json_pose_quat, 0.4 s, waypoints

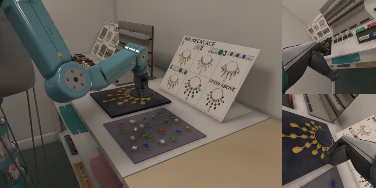R 439 -378 57, 0 0 -100, 98 17 0, 3, tips 15 34 124, 16 60 126, 6 44 66. L 372 283 238, 0 0 -100, -100 0 0, 96, tips 15 12 123, 21 -106 124, 4 -106 125. Base. Camera -297 -807 418, 80 47 -39, 51 -86 0
{"right": {"position": [0.439, -0.378, 0.057], "rotation": [0.001, -0.643, -0.766, 0.001], "gripper": 0.003, "thumb": [0.015, 0.034, 0.124], "index": [0.016, 0.060, 0.126], "middle": [0.006, 0.044, 0.066]}, "left": {"position": [0.372, 0.283, 0.238], "rotation": [0.000, -0.707, 0.707, 0.000], "gripper": 0.096, "thumb": [0.015, 0.012, 0.123], "index": [0.021, -0.106, 0.124], "middle": [0.004, -0.106, 0.125]}, "base": [0.000, 0.000, 0.000]}

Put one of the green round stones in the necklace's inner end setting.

{"right": {"position": [0.538, -0.285, 0.053], "rotation": [0.000, -0.641, -0.768, -0.002], "gripper": 0.000, "thumb": [0.016, 0.040, 0.123], "index": [0.017, 0.054, 0.124]}}
